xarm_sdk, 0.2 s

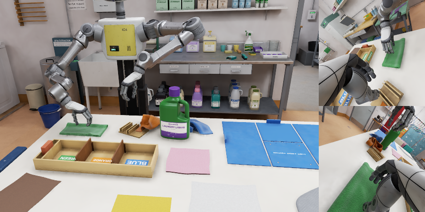R 618 -129 53, 0 5 -100, 2 100 5, 59, tips 12 13 134, 25 88 136, 7 89 135, -11 89 131. L 570 154 204, 0 -1 -100, -70 71 -1, 30, tips 15 -28 134, 25 -74 135, 7 -74 135, -11 -74 131. Base. Camera 1939 531 746, -91 -14 -40, -13 99 -4
right.set_servo_cartesian([618.0, -129.4, 53.3, 177.0, -0.2, 178.6])
right.set_gripper_position(485)
right.move_thumb(12.4, 13.1, 134.0)
right.move_index(24.9, 88.3, 135.5)
right.move_middle(6.6, 88.5, 135.2)
right.move_ring(-11.1, 88.9, 131.4)
left.set_servo_cartesian([569.9, 154.3, 203.6, -179.6, 0.0, -135.3])
left.set_gripper_position(245)
left.move_thumb(14.8, -27.7, 134.2)
left.move_index(24.8, -73.8, 134.9)
left.move_middle(6.7, -73.8, 135.3)
left.move_ring(-11.1, -74.2, 131.3)
base.move(0.0, 0.0, 0.0)

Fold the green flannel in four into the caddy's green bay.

right.set_servo_cartesian([620.1, -130.4, 30.7, 177.0, -0.1, 178.7])
right.set_gripper_position(484)
right.move_thumb(12.0, 12.9, 133.9)
right.move_index(24.8, 88.4, 135.5)
right.move_middle(6.6, 88.1, 135.2)
right.move_ring(-11.1, 89.4, 131.4)
left.set_servo_cartesian([570.1, 154.2, 203.4, -179.6, -0.1, -135.3])
left.set_gripper_position(247)
left.move_thumb(14.6, -27.8, 134.2)
left.move_index(24.4, -74.4, 135.2)
left.move_middle(6.7, -74.4, 135.3)
left.move_ring(-11.1, -74.1, 131.7)
